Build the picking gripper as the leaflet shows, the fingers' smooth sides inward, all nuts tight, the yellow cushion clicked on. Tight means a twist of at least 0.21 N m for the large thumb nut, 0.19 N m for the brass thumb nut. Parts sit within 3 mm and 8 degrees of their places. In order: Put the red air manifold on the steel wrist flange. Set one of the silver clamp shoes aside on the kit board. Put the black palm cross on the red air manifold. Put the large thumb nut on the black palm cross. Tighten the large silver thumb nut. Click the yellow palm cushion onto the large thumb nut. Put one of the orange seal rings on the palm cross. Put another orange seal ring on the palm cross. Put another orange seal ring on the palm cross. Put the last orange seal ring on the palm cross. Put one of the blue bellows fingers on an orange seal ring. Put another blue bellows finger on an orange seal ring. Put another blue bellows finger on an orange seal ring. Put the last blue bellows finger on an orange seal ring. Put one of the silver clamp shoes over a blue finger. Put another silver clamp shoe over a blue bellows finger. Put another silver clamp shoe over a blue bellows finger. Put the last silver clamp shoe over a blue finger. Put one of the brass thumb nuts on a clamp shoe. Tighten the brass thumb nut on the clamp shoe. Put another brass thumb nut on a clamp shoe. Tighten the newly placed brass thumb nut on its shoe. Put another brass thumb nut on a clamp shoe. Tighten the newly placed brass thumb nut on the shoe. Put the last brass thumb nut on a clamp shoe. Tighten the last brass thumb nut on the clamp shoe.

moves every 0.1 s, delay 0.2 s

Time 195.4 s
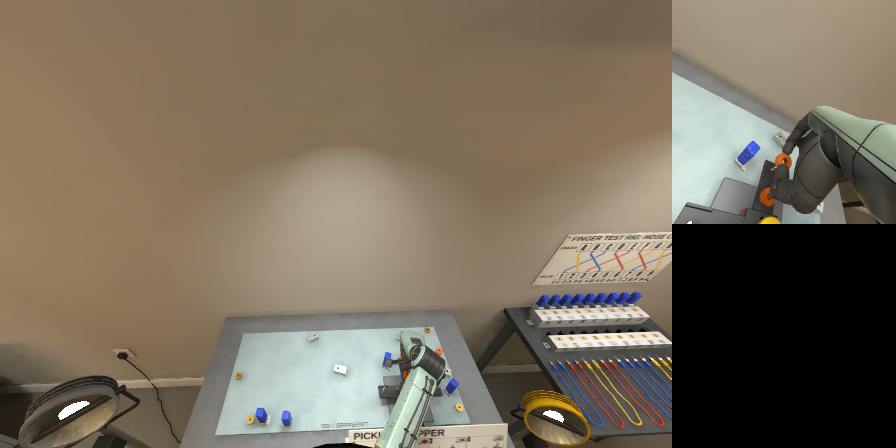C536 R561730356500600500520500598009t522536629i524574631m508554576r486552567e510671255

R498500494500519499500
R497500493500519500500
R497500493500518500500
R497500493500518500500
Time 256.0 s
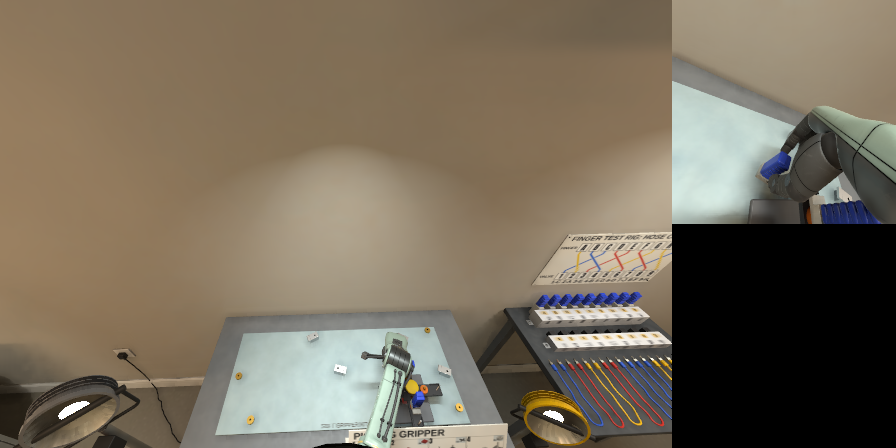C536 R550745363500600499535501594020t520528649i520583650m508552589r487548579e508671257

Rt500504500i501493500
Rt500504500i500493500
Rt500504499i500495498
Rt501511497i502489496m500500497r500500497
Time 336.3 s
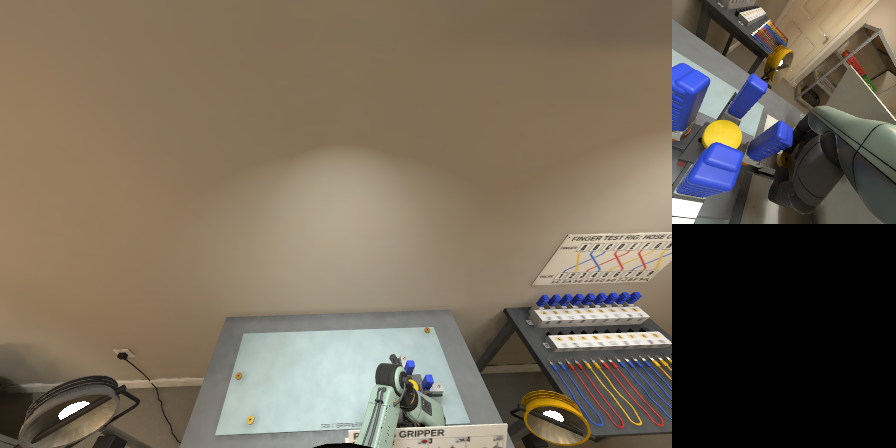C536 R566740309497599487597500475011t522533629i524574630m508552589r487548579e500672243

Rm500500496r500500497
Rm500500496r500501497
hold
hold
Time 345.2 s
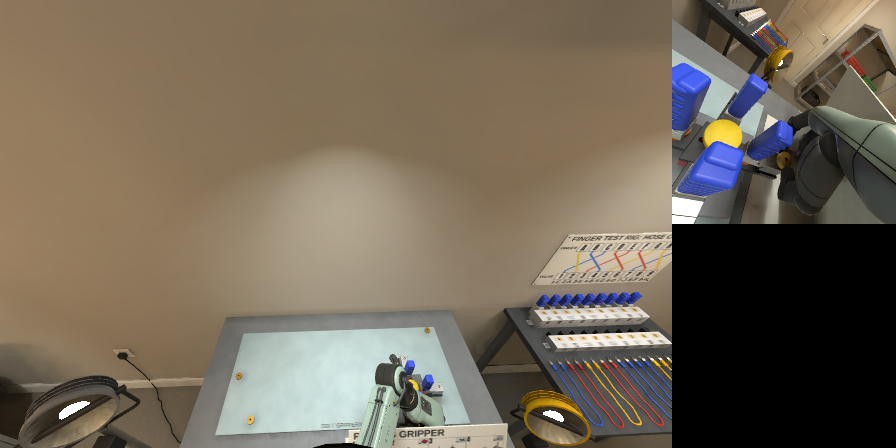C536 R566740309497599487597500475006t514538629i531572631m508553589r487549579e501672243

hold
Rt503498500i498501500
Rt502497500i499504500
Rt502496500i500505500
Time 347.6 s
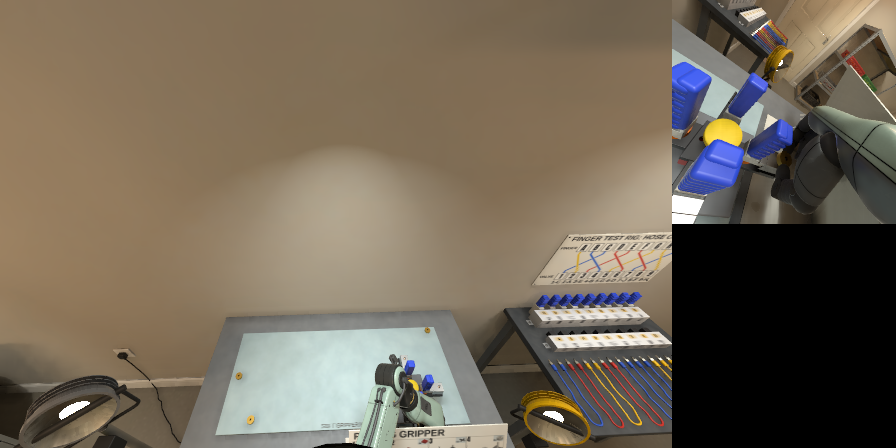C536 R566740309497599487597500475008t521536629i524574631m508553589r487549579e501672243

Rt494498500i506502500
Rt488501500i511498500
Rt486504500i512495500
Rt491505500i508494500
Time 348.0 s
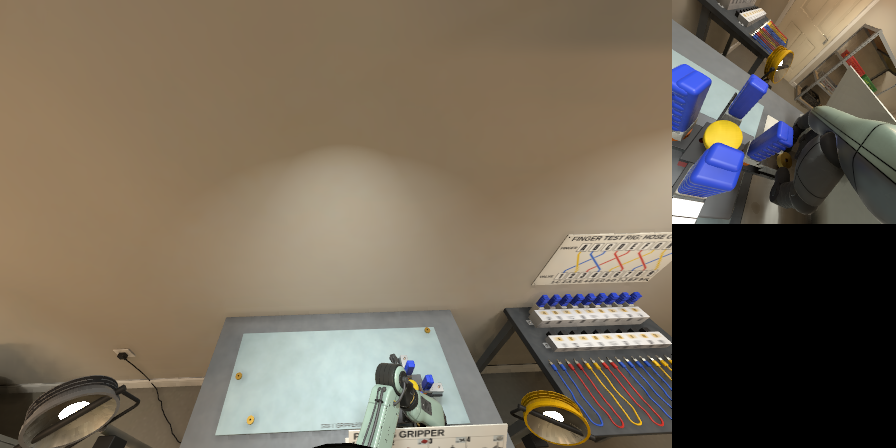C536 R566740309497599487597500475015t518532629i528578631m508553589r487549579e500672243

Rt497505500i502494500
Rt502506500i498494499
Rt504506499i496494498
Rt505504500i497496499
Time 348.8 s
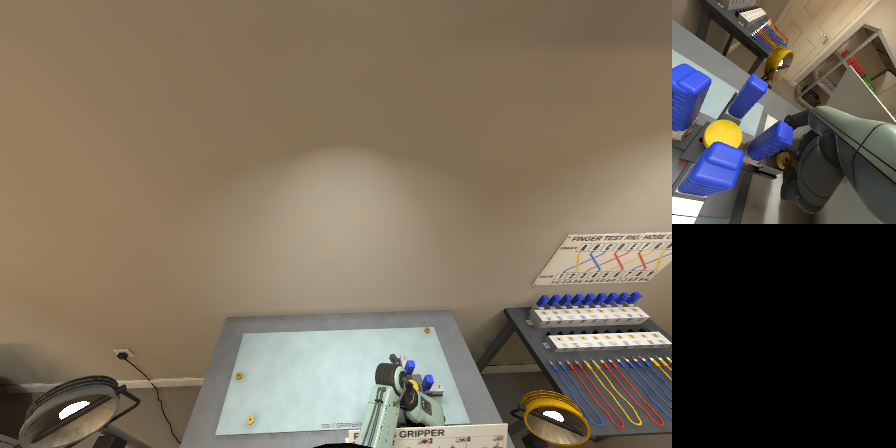C536 R566740309497599487597500475003t510540629i535569630m508553589r487549579e501672243

Rt508501499i494500499
Rt508501499i494499499
Rt508502498i495498498
hold
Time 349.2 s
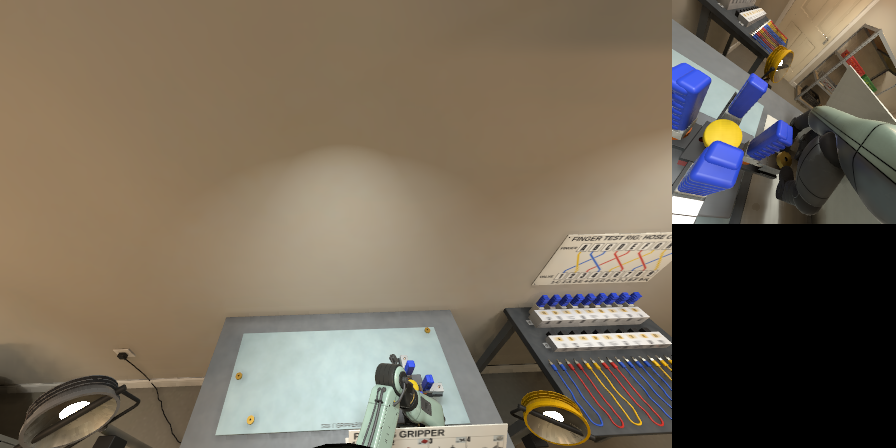C536 R566740309497599487597500475007t516537629i529573631m508553589r487549579e501672243

Rt503498500i498501500
Rt502496500i500504500
Rt501496500i500505500
Rt497498500i504503500
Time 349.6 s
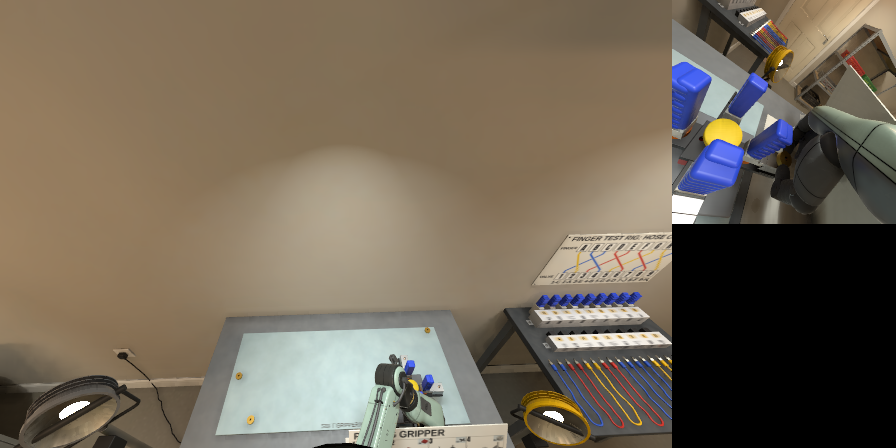C536 R566740309497599487597500475010t521535629i524575631m508553589r487549579e501672243

Rt491500500i509500500
Rt486503500i512496500
Rt487504500i510495500
Rt494505500i505494500
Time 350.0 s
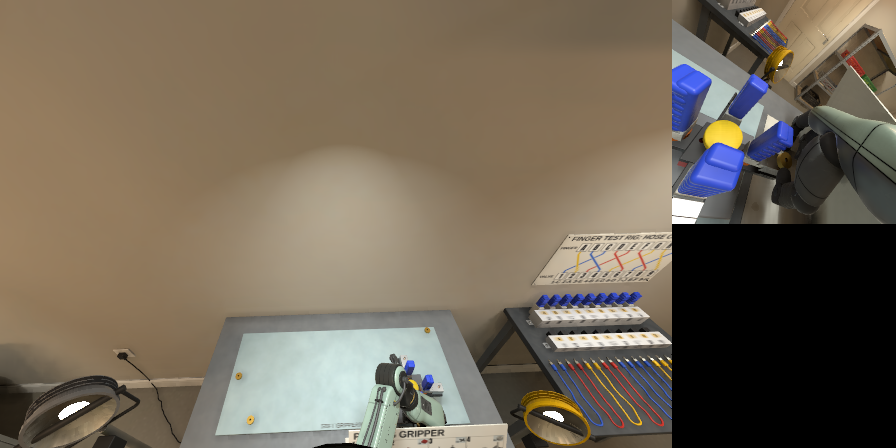C536 R566740309497599487597500475014t516533629i531578631m508553589r487549579e501672243

Rt501506500i500494499
Rt504507499i496493498
Rt505505499
Rt504503499
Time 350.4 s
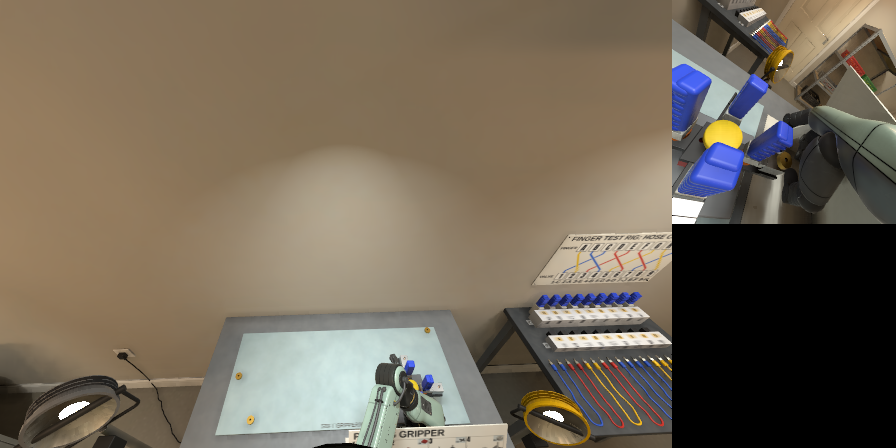C536 R566740309497599487597500475004t508539629i537570631m508553589r487549579e501672243

Rt504501499i497499499
Rt506501499i496499499
Rt507500499i495500499
Rt508501499i495500499
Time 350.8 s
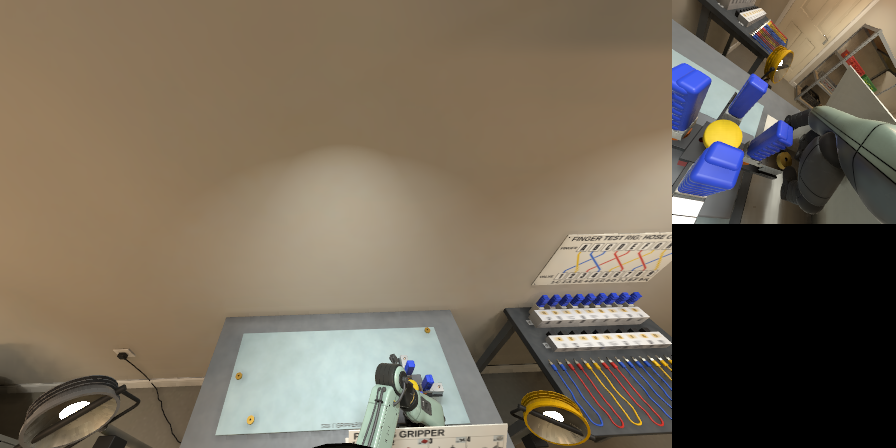C536 R566740309497599487597500475003t511539629i534569630m508553589r487549579e501672243

Rt508501499i494499499
Rt508502499i495498499
Rt507502498i496498498
Rt504498499i497501499
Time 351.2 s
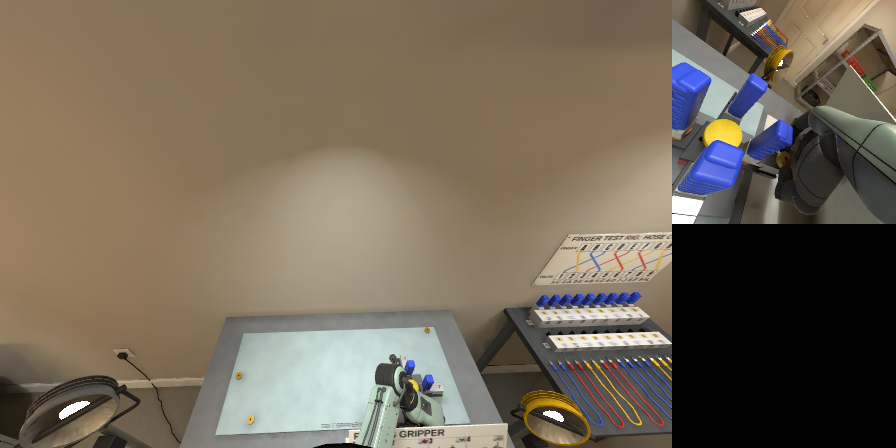C536 R566740309497599487597500475007t518537629i527573631m508553589r487549579e501672243

Rt502497499i498503499
Rt502496500i500505500
Rt498498500i502504500
Rt493500500i507501500
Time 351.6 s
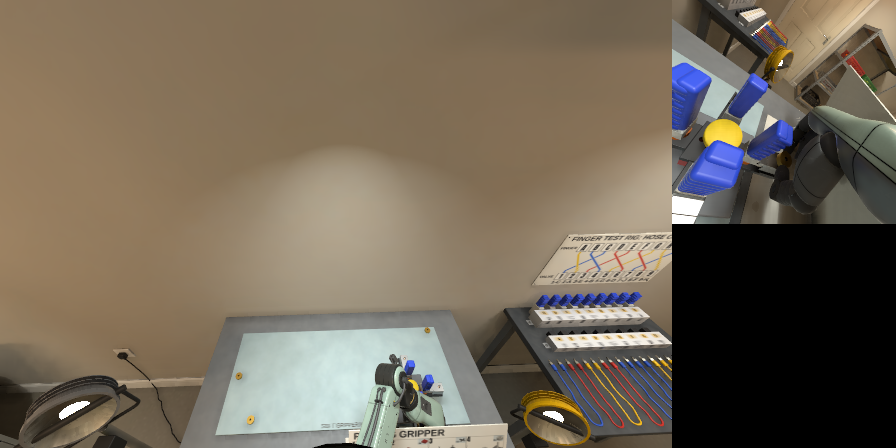C536 R566740309497599487597500475012t522534629i524576630m508553589r487549579e501672243

Rt487502500i511497500
Rt487504500i512495500
Rt491505500i507494500
Rt498505500i502494500
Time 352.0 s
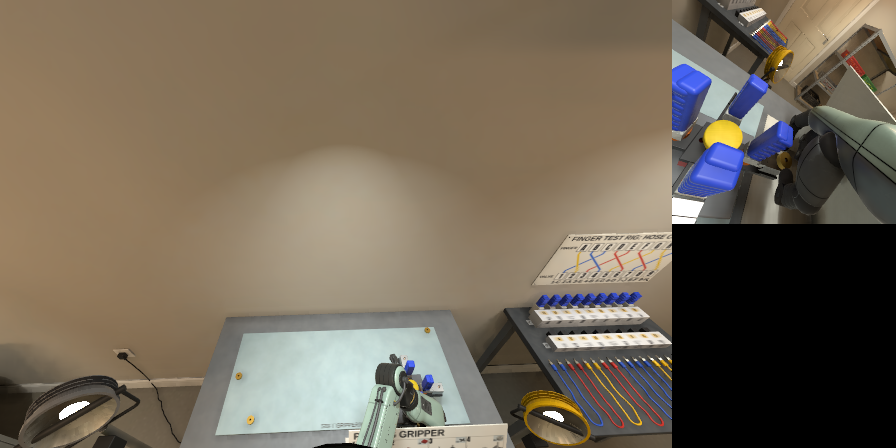C536 R566740309497599487597500475012t512534629i533577631m508553589r487549579e501672243

Rt503506500i497494499
Rt505506499i496494498
Rt505504499
Rt504502499i497498499
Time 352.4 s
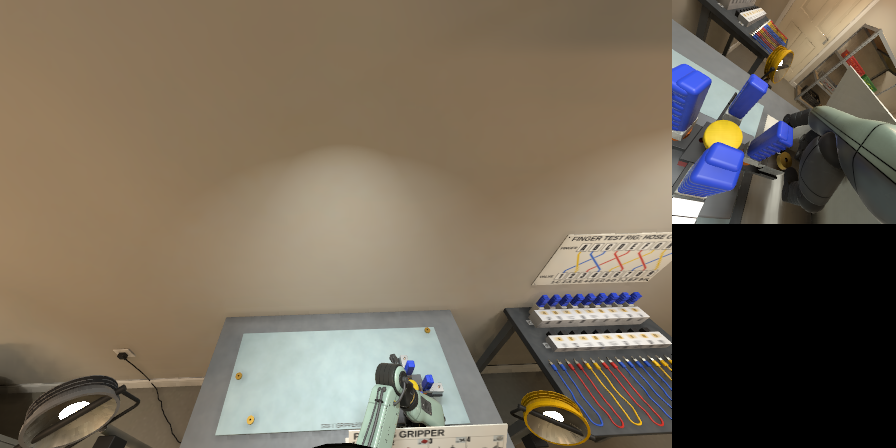C536 R566740309497599487597500475002t509540629i536569630m508553589r487549579e501672243

Rt505501499i496499499
Rt506500499i495500499
Rt508501499i495500499
Rt508501499i495499499
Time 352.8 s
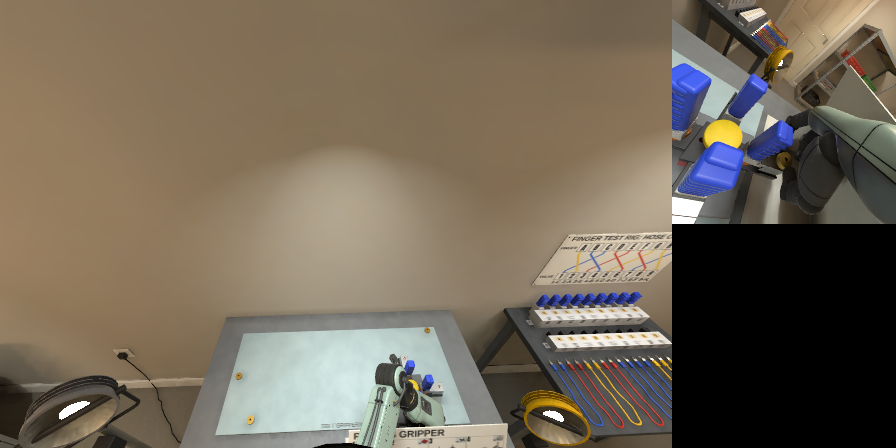C536 R566740309497599487597500475004t511539629i533570631m508553589r487549579e501672243

Rt508501499i495499499
Rt507502498i495498498
Rt506502498i497497498
Rt503498500i498502500
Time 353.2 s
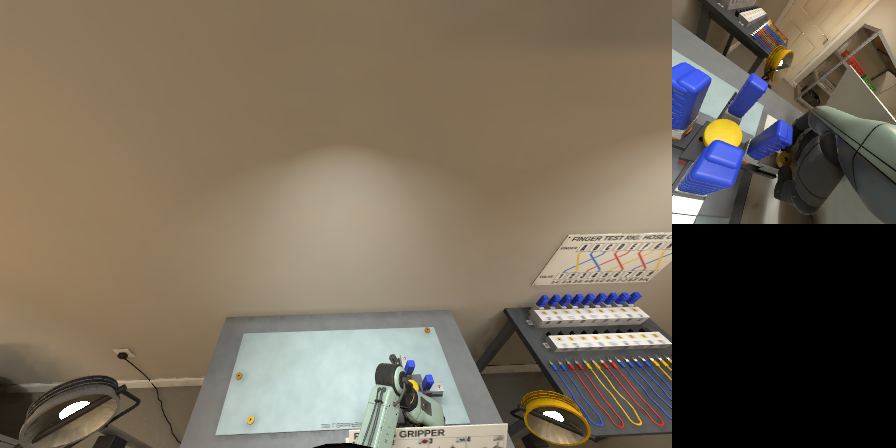C536 R566740309497599487597500475008t518537629i526574631m508553589r487549579e501672243

Rt502496500i500505500
Rt500496500i501505500
Rt496498500i505502500
Rt490501500i510498500
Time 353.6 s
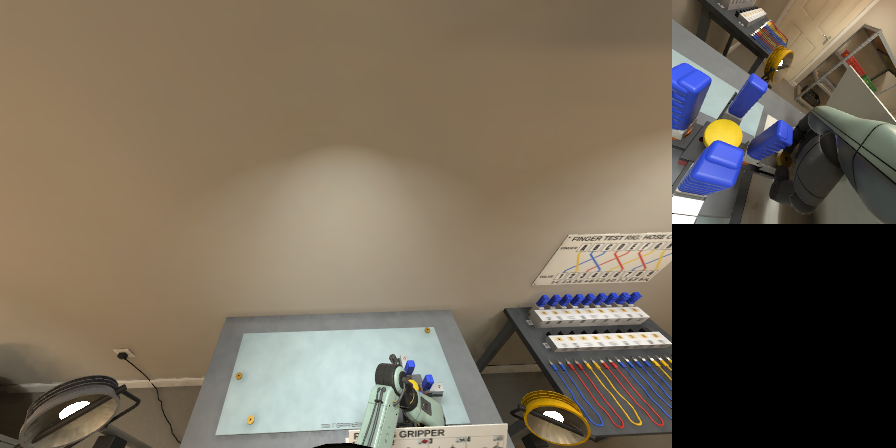C536 R566740309497599487597500475013t522533629i524577631m508553589r487549579e501672243

Rt486503500i512495500
Rt489505500i509494500
Rt495505499i503495499
Rt502506500i499494499
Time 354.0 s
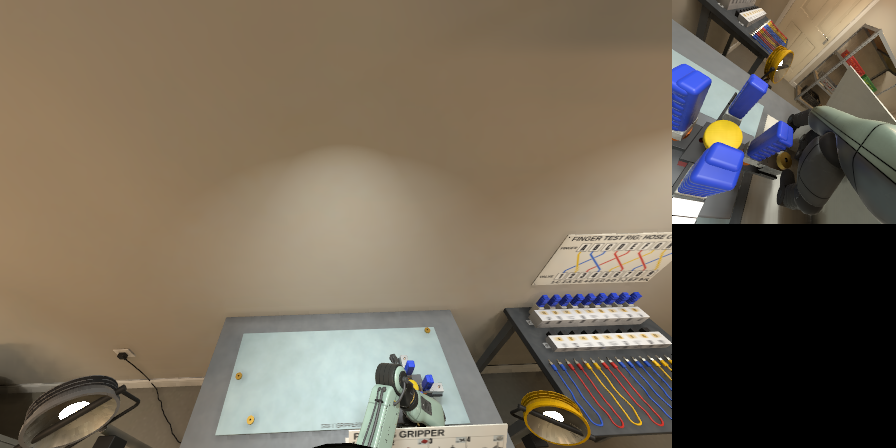C536 R566740309497599487597500475011t510534629i536575631m508553589r487549579e501672243

Rt504506499i496494498
Rt505504500
hold
Rt504501499i497499499
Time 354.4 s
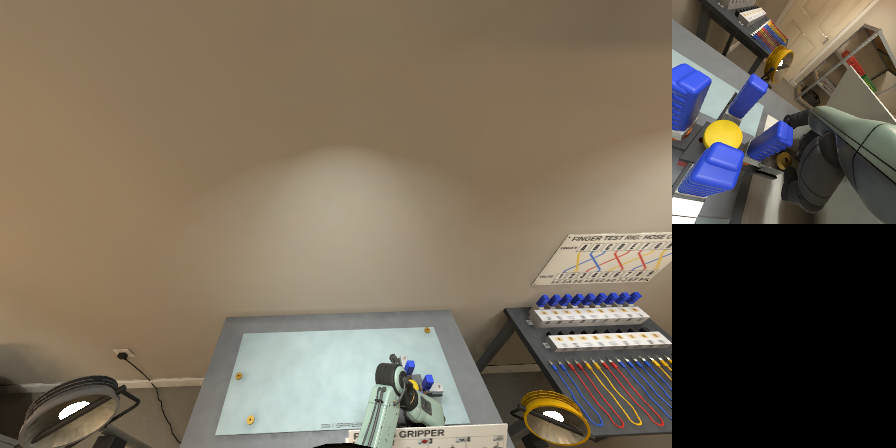C536 R566740309497599487597500475002t509540629i536569630m508553589r487549579e501672243

Rt506501499i496499499
Rt507500499i495500499
Rt508501499i494500499
Rt508501499i494499499
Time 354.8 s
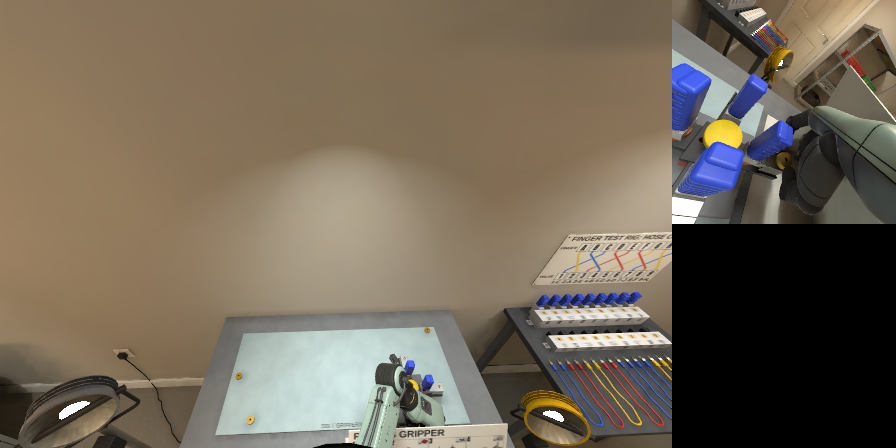C536 R566740309497599487597500475004t512538629i533570630m508553589r487549579e501672243

Rt508502499i495498499
Rt507502498
Rt504498499i498501499
Rt502497499i499504499
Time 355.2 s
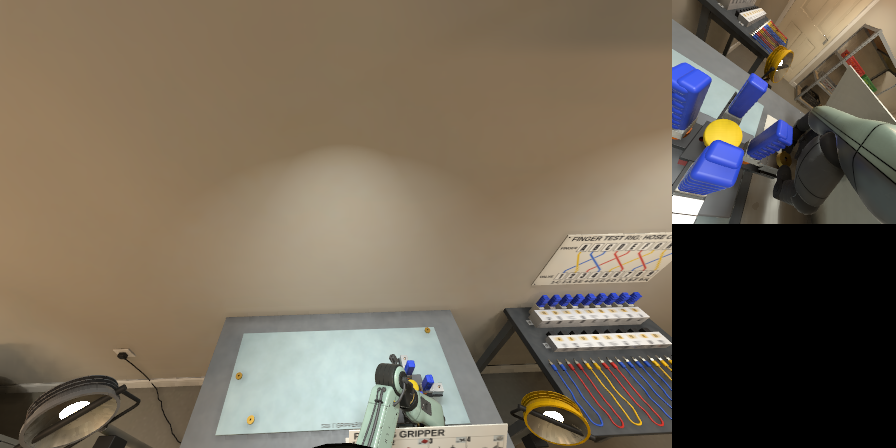C536 R566740309497599487597500475008t519536629i525574631m508553589r487549579e501672243

Rt501496500i499505500
Rt498498500i503504500
Rt492500500i508500500
Rt487502500i512496500
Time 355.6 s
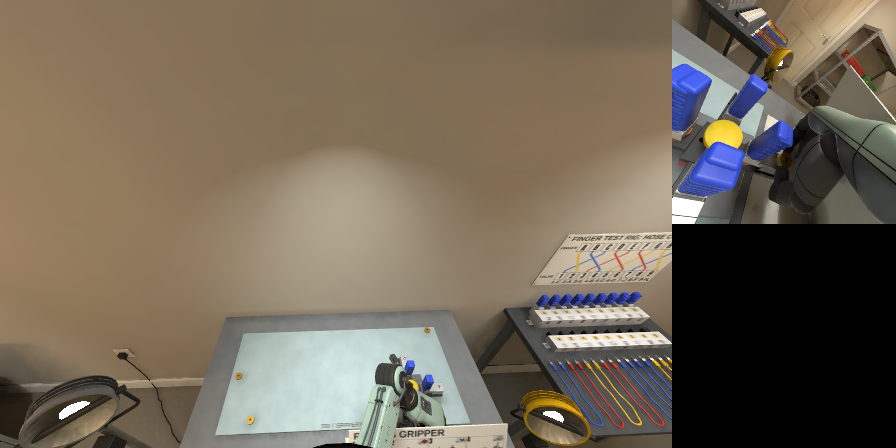C536 R566740309497599487597500475014t522533629i524578631m508553589r487549579e501672243

Rt487504500i511494500
Rt493505500i506495500
Rt499506500i500494499
Rt504507500i497494499
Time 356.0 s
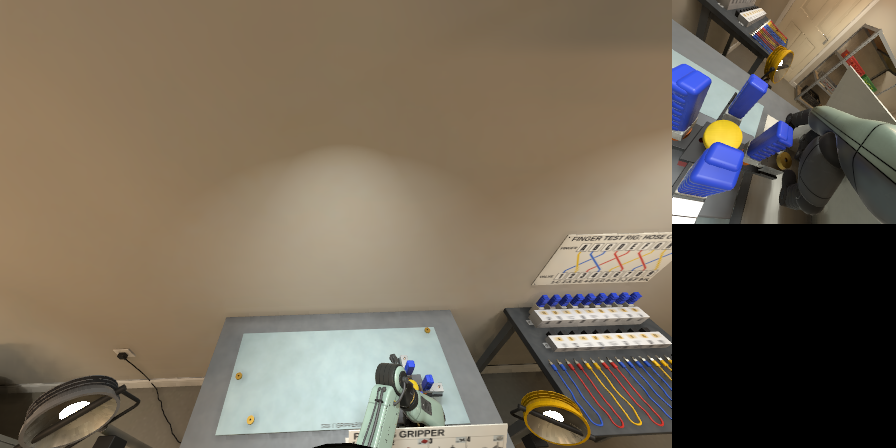C536 R566740309497599487597500475009t508535629i537574631m508553589r487549579e501672243

Rt504506499i496494499
Rt504503499i497497499
Rt504502499i497499499
Rt506501499i497499499
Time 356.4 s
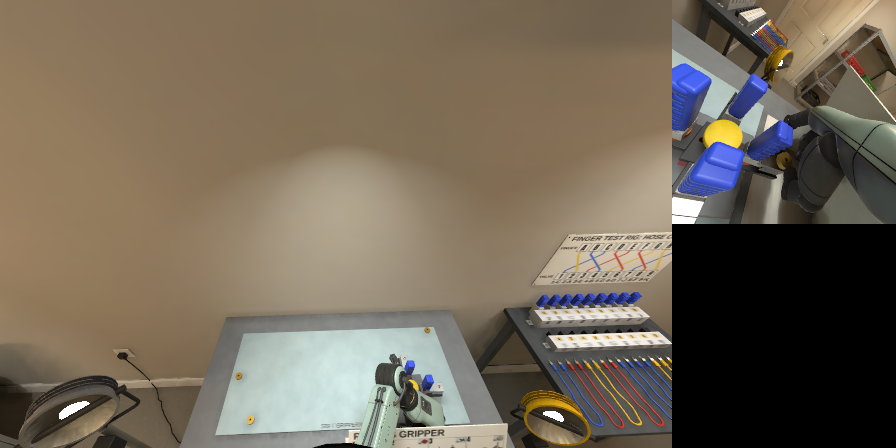C536 R566740309497599487597500475001t509541629i535569631m508553589r487549579e501672243

Rt507500499i496500499
Rt508501499i495500499
Rt508501499i494499499
Rt508501499i495499499
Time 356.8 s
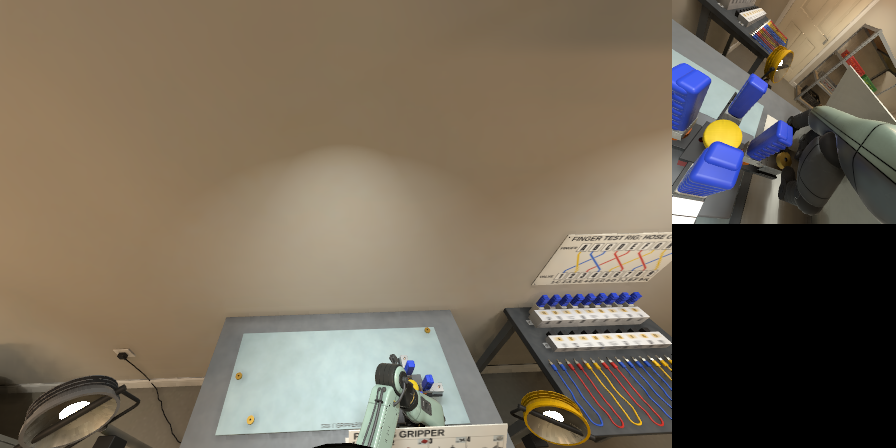C536 R566740309497599487597500475005t513538629i532571631m508553589r487549579e501672243

Rt507502498i495498498
hold
Rt503498500i499502500
Rt502496500i500505500
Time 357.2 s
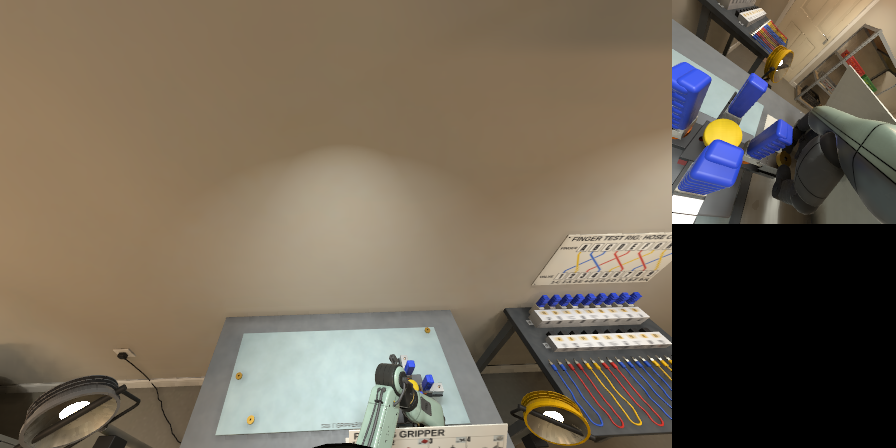C536 R566740309497599487597500475008t521536629i524574631m508553589r487549579e501672243

Rt500496500i502504500
Rt494498500i506502500
Rt488501500i510498500
Rt486504500i512495500
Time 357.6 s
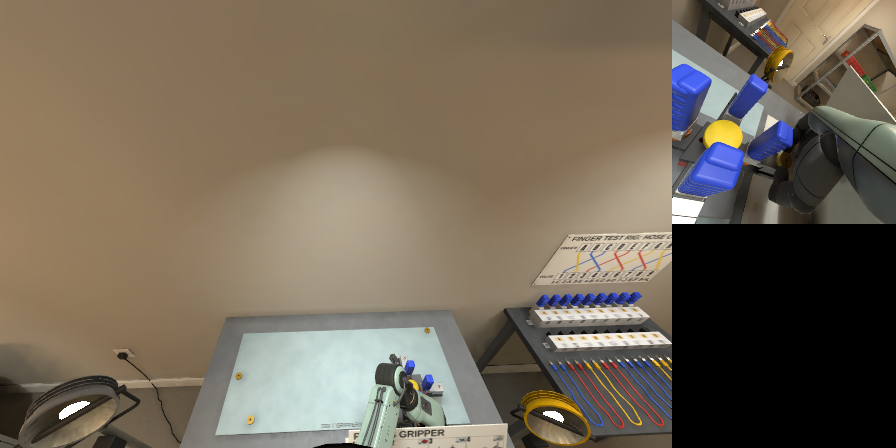C536 R566740309497599487597500475014t522532629i525578631m508553589r487549579e501672243

Rt490505500i508494500
Rt497505499i503494499
Rt503506499i498494498
Rt505506499i496494498
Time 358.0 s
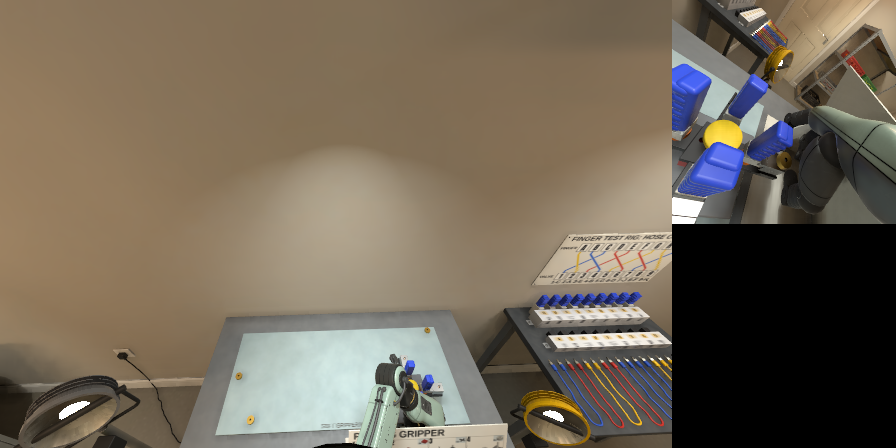C536 R566740309497599487597500475008t507536629i538573631m508553589r487549579e501672243

Rt504504500
Rt504502500i497498500
Rt505501499i497499499
Rt506501499i496500499
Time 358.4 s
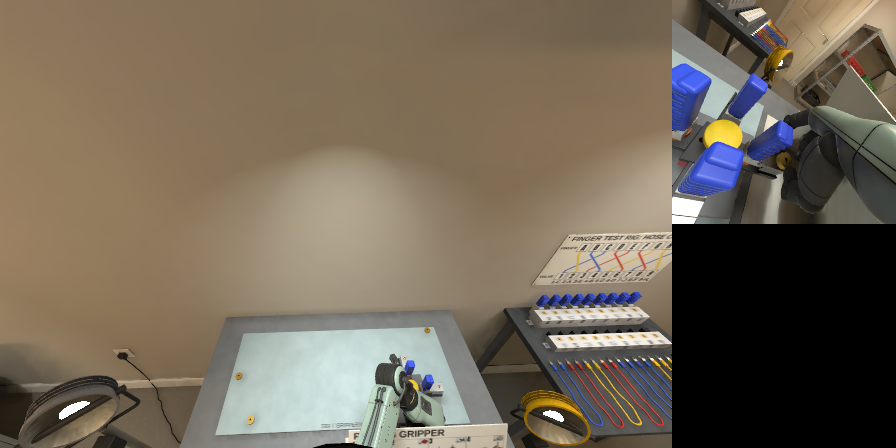C536 R566740309497599487597500475002t510540629i536569630m508553589r487549579e501672243

Rt507501499i495500499
Rt508501499i494500499
Rt508501499i494499499
Rt508501499i495498499
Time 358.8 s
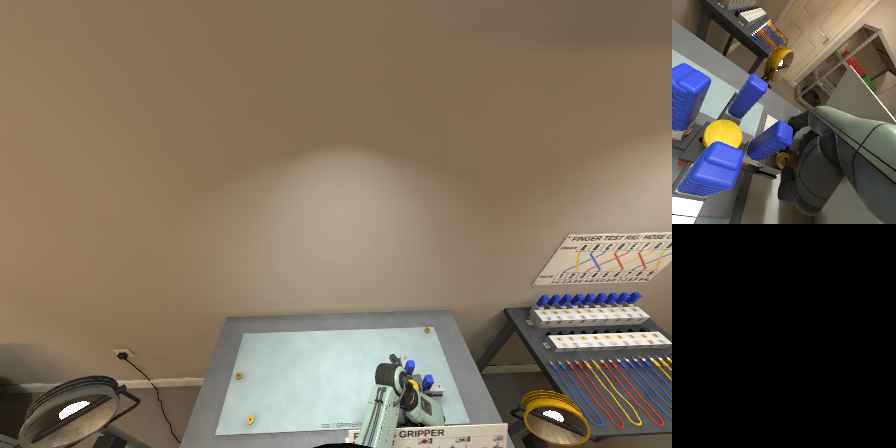C536 R566740309497599487597500475006t514538629i531572631m508553589r487549579e501672243

hold
Rt503498500i498501500
Rt502497499i499504499
Rt501496499i500505499
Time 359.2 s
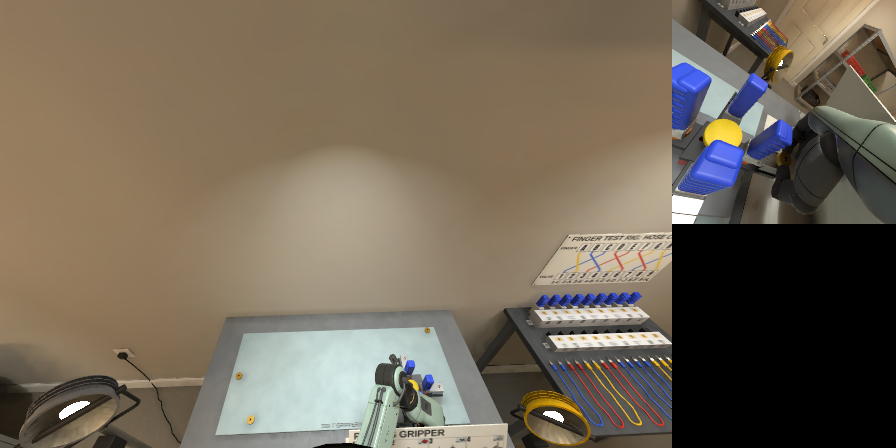C536 R566740309497599487597500475008t521536629i524574631m508553589r487549579e501672243

Rt497498500i504503500
Rt491500500i509500500
Rt487503500i513496500
Rt488504500i510495500
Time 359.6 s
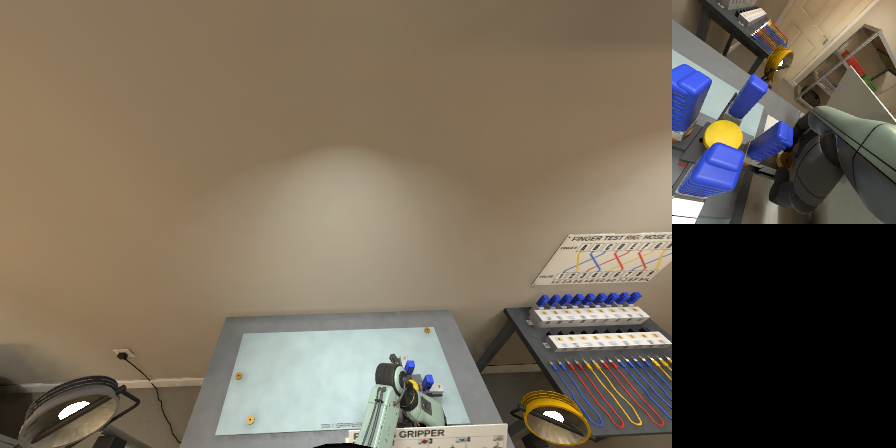C536 R566740309497599487597500475014t520532629i527578631m508553589r487549579e501672243

Rt494505500i505494500
Rt500506500i499494499
Rt504507500i496493499
Rt505505500i496495499
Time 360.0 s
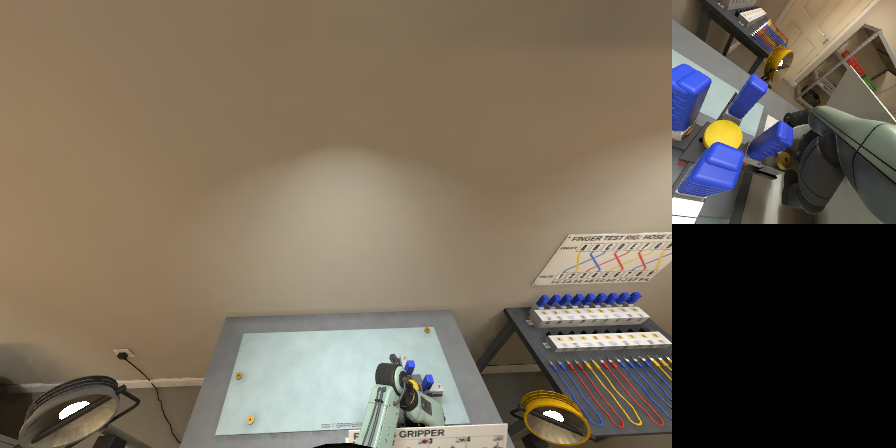C536 R566740309497599487597500475007t507537629i538572631m508553589r487549579e501672243

Rt504503499
Rt504501499i497499499
Rt505501499i496499499
Rt507500499i495500499
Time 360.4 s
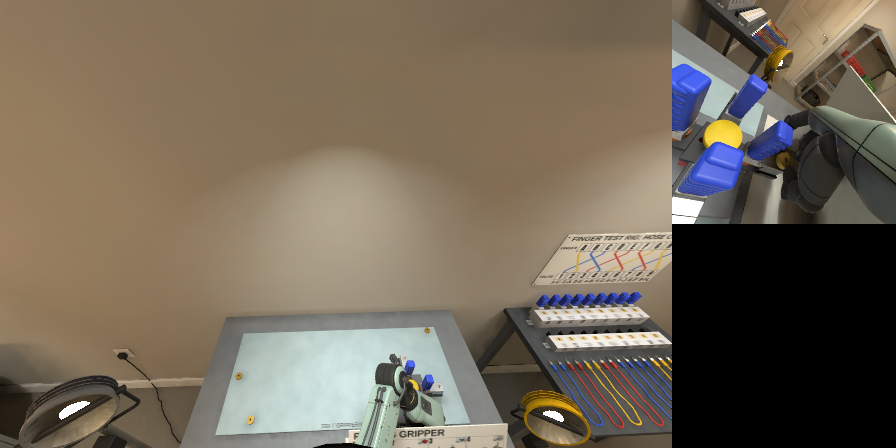C536 R566740309497599487597500475002t510540629i535569631m508553589r487549579e501672243

Rt508501499i495500499
Rt509501498i495499498
Rt508502498i495498498
Rt507502498i496498498
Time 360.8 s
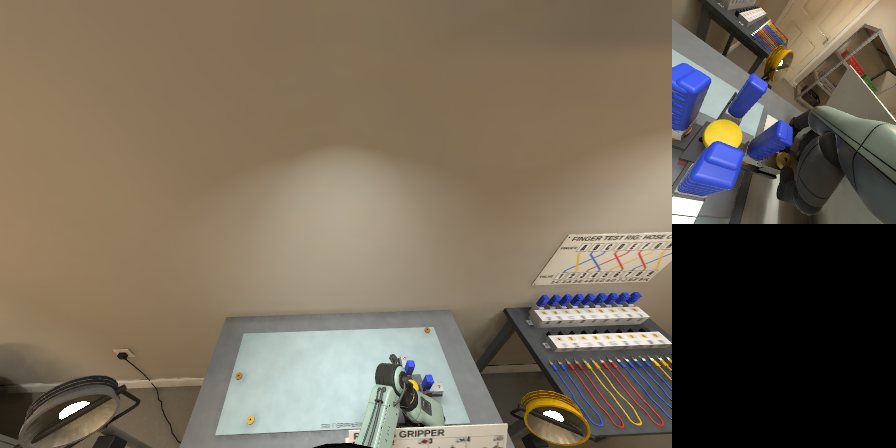C536 R566740309497599487597500475006t515537629i529572631m508553589r487549579e501672243

Rt504502499
Rt503500499i499499499
Rt502497500i500503500
Rt502496500i500505500
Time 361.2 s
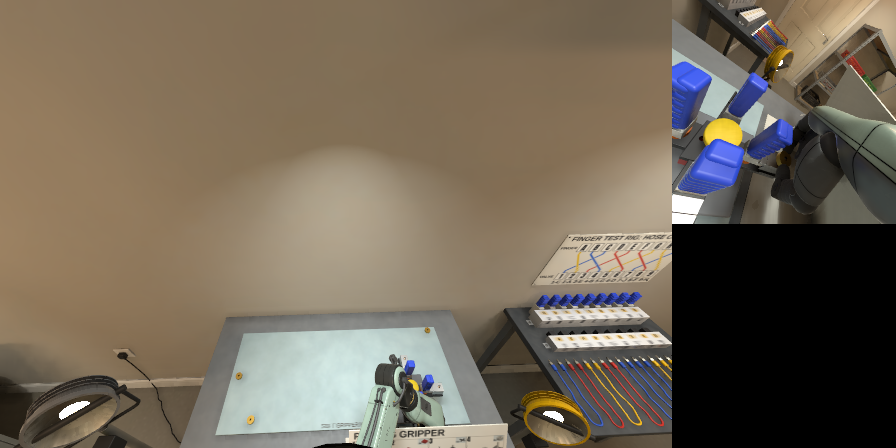C536 R566740309497599487597500475008t521536629i524574631m508553589r487549579e501672243

Rt501497500
hold
hold
hold
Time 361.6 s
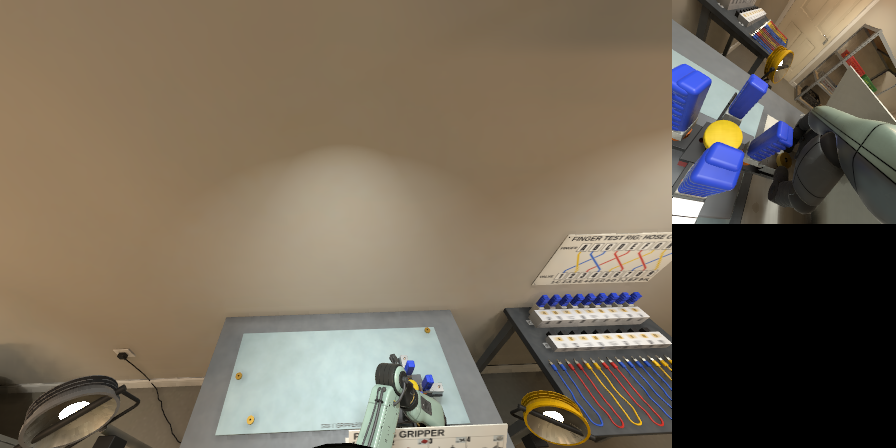C536 R566740309497599487597500475015t523532629i524579631m508553589r487549579e501672243

hold
Ri499502500m500499500
Rr500499501
Rt499500500i499501500
Rt499499500i499501500
R500501500
Rt500499500
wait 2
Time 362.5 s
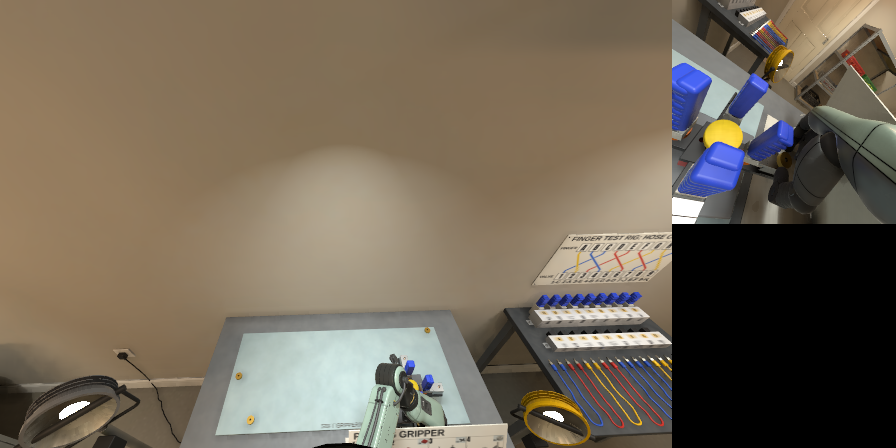C536 R566740309497599487597500475016t522531629i523581631m508553589r487548580e501672243

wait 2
Rt500503500i500497500
Rt500505500i501495500
Ri501495500
Rt500499500i501495500
Rt500497500i500495500
Ri500495500
